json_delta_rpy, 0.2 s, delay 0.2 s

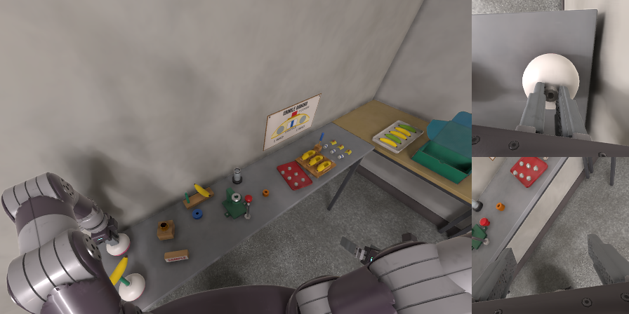R 233 -437 214, 73 1 -69, -26 -92 -29, 94. L 421 425 81, 0 -2 -100, 97 26 -1, 18. Base. Camera 21 -12 879, 71 -9 -70, -12 -99 0

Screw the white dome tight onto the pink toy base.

{"left": {"position": {"x": -0.4, "y": 0.0, "z": -0.2}, "rotation": {"roll": 0.0, "pitch": 0.2, "yaw": -0.3}, "grip": 0.00}}
